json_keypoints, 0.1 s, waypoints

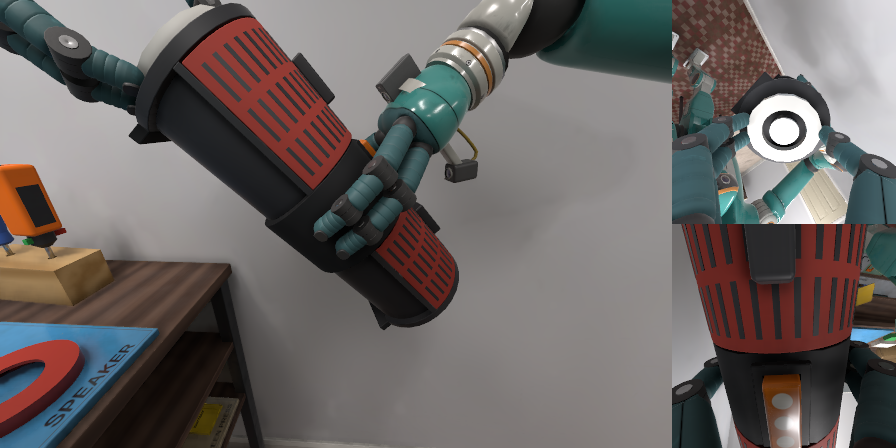R 412 -45 1007, -1 71 -70, -100 -1 0, 104, tips 0 -61 146, 12 60 147, -12 60 147. L 412 65 1127, 1 -67 -74, 68 -54 50, 74, tips 0 47 145, 12 -44 147, -12 -45 147. Base. Head -9 23. Camera 200 -15 1078, 91 -15 -39, -16 -99 0
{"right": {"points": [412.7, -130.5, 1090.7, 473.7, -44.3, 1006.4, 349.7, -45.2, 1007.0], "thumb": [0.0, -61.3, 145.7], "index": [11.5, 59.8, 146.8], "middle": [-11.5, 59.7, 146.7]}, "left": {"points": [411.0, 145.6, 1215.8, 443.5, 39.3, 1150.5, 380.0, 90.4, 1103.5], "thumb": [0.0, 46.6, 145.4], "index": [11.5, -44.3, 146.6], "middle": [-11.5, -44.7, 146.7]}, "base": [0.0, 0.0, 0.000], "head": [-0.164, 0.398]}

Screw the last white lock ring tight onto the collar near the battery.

{"right": {"points": [411.7, -131.1, 1093.6, 465.4, -45.1, 1009.4, 356.4, -46.2, 1009.3], "thumb": [0.0, -24.7, 144.7], "index": [11.5, 27.4, 146.8], "middle": [-11.5, 28.4, 146.7]}, "left": {"points": [410.9, 143.4, 1213.4, 428.3, 36.3, 1148.6, 394.0, 89.4, 1100.4], "thumb": [0.0, 30.0, 143.6], "index": [11.5, -30.2, 145.6], "middle": [-11.5, -31.7, 145.7]}, "base": [0.4, 0.1, 0.001], "head": [-0.164, 0.395]}
